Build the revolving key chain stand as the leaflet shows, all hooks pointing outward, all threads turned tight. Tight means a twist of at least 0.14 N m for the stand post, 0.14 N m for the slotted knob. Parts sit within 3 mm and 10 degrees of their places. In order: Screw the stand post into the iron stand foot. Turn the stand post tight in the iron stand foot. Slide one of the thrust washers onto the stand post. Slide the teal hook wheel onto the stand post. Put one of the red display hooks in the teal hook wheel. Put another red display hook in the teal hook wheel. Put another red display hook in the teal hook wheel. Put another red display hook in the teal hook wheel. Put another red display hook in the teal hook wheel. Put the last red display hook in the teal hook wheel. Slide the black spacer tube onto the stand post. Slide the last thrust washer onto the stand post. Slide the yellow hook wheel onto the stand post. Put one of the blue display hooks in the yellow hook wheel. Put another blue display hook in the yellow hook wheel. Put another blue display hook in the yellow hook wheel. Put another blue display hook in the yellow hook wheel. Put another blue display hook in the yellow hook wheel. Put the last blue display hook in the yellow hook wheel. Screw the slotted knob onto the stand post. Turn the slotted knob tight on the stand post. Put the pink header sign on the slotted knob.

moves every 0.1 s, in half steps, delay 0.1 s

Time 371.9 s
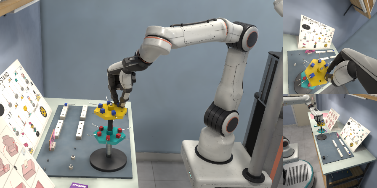C523 R492612500499600503430498571000t521551677i523580678m509564590r486561579l469559572e605552539

R494498508500470502500
R496498504500484502500
hold
hold
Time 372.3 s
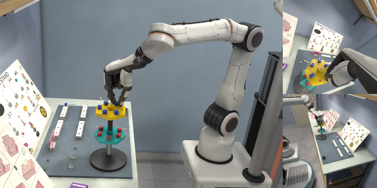C523 R490612502498600502413497549000t521551677i523580678m509564590r486561579l469559572e610552542

hold
Rt501506498i501495498
Rt501500500i500499500
Rt500499500i500501500
Rt500498500i500501500
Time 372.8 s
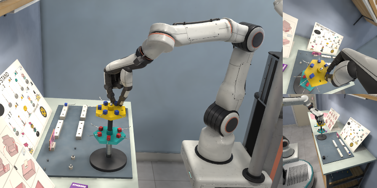C523 R490612502497600502413497549000t521551677i523581678m509564590r486561579l469559572e611552543

Rt500498500i500502500
Rt500498500i499503500
Rt500495500i499506500m500500503r500498505l501498505
Rm500498510
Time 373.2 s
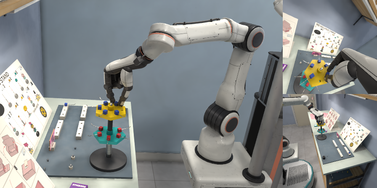C523 R490612502497600502413497549003t521548677i523583678m509564590r486561579l469559572e611552543

Rt500498499m499500508r500496506l501497508
Rm499500504r500499507l500499505
Rm500500503l500500504
Rm500500503r500500506l501500502
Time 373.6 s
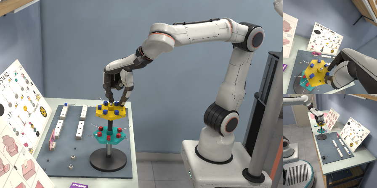C523 R490612502497600502413497549009t521545677i522588678m509563598r486557587l469556580e611552543

R500494502m500500503r500500503l501500502
R500484502m500500503r500500503l501500502
R502472502m500500503r500500502l500500502
R502460504m500500503
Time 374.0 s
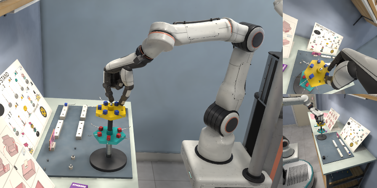C523 R490611502497600502413497549009t521545676i522588678m509562601r486557592l470556582e611552543

R499456516m500500503l500499501
R498458536l501499501
R495478556
R489506575498504500500
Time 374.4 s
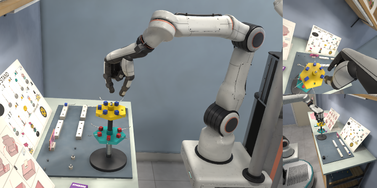C523 R489603504497600502413497549009t521545676i522588678m509562605r486557594l469556584e612552543

R477530587500508500500
R462542588500514500500
R451548583502520502500
R441552582502524502500
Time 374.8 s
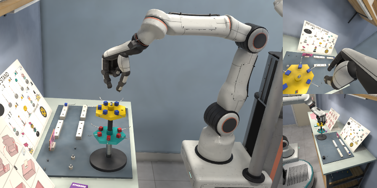C523 R485607522498600501416498554009t521545676i522588678m509562605r486557594l470555584e614553541

R439550580502524502500
R437550580502526502500
R435548576504526502500
R433550576504526502500
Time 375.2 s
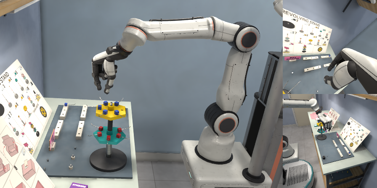C523 R472618540499600501427498568009t521545676i522588678m509562605r486557594l470555584e603552537

R431550576502528502500
R431550574502528502500
R431550574504528502500
R431550574504528502500
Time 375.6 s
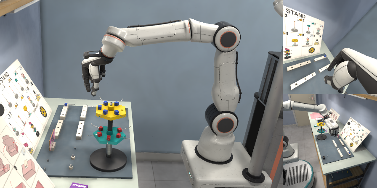C523 R457628556499600502441498581009t521545676i522588678m509562605r486557594l470555584e584553536

R431550574502528502500
R431552572502528502500
R433552572502528502500
R431552572504528502500
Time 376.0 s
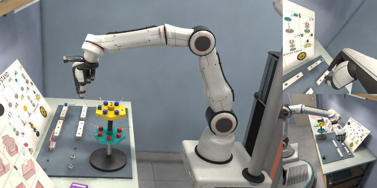C523 R442639572500600502459498591009t521545676i522588678m509562605r486557594l470555584e563560538

R432556570504530502500
R434558568502530502500
R446554557502526502500
R463546542502522502500
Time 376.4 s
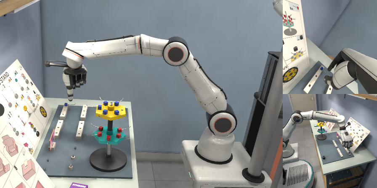C523 R428652587501600502480498598009t521545676i522588678m509562605r486557594l470555584e541575543

R479540523502514502500
R492532507502506502500
R500524500
R502520498502500502500
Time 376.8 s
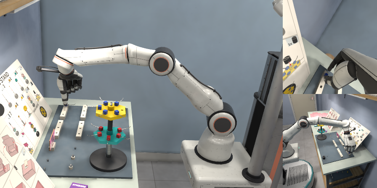C523 R422661594501600503492497600009t521545676i522588678m509562605r486557594l470555584e532585545

R500514500
hold
R502504500
hold
hold
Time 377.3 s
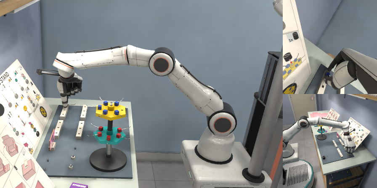C523 R422663594500600503492497600009t521545676i522588678m509562605r486557594l470555584e532585545

R502502500t501504500i501494500
hold
R502500500t501504500i501494500
Rt500505500i500494500
Ri500494500
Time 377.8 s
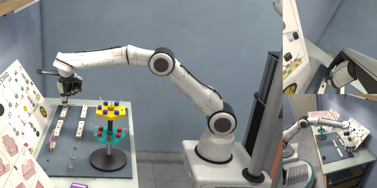C523 R422663593500600503492497600003t521547677i523582679m509562605r486557594l470555584e532586545

Rt500505500i500494500
Rt501503499i501497499
Rt501506498i501493497m500500499r500500498l500500499
Rt501510497i501490496m500499495r500500496l500500496
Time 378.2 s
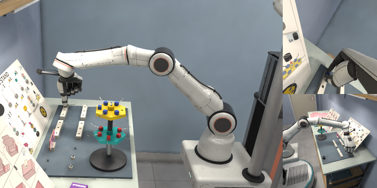C523 R422663594500600503492497600001t521548677i523579679m509562605r486557594l470555584e532586545

R502496500t501512496i501489496r500500496l501501496
R502490500i502490497m500500495r500500496l501501496
R502482500m500500495r500500496l501501496
R504474498t502511497r500500496
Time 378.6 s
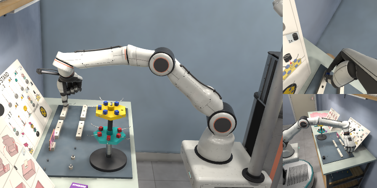C523 R422662594500600503492497600000t521550676i523579678m509562600r486557589l470556580e532585545

R506456494m500500496r500501496l500501497
R513440487t502510498i501489496m500500496r500501496l500501497
R528424472
R543418455m500500496r499501496l500501497
